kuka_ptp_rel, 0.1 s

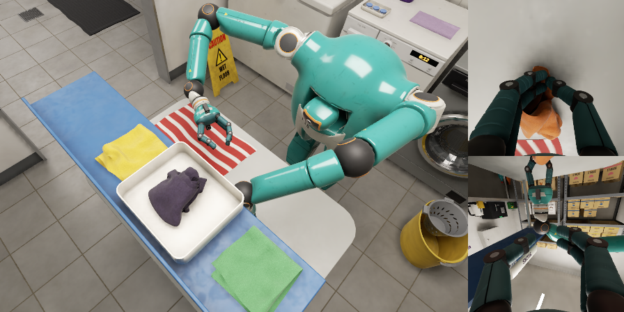R joints 54 91 -60 115 20 33 -33, 462 -174 1036, 35 93 -9, -94 35 0, 32, tips 0 -25 145, 12 24 147, -12 25 147. L joints 118 20 -128 62 -44 56 32, 550 21 838, -3 1 -100, 98 -21 -3, 0, tips 0 7 146, 12 -6 147, -12 -5 147. Torso joints 460. Base. Camera 845 239 1809, -41 -37 -83, -70 72 2

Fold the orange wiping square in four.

R: GRIP(32.0)
L: PTP_REL {A1 0.10, A2 0.08, A3 -0.01, A4 0.17, A5 -0.01, A6 -0.04, A7 0.06}
L: SET_index({index_x 0.0, index_y 1.9, index_z 0.6})
L: SET_middle({middle_x 0.0, middle_y 1.7, middle_z 0.5})
